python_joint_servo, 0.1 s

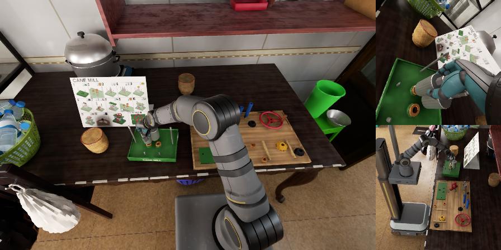R joints -18 44 19 94 0 8 -24, 490 332 880, 2 -1 -100, 62 78 1, 35, tips 13 16 105, 18 63 105, 3 63 106. Torso joints 578. Base. Camera 15 155 1543, 61 -4 -79, -7 -100 0
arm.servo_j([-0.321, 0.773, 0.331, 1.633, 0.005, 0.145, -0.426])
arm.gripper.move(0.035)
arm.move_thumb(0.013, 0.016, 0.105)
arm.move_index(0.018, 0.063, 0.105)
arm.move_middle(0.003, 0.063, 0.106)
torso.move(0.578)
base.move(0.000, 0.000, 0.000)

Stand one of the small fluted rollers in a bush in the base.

arm.servo_j([-0.346, 0.776, 0.305, 1.643, 0.008, 0.118, -0.409])
arm.gripper.move(0.020)
arm.move_thumb(0.015, 0.043, 0.097)
arm.move_index(0.018, 0.045, 0.100)
arm.move_middle(0.004, 0.053, 0.103)
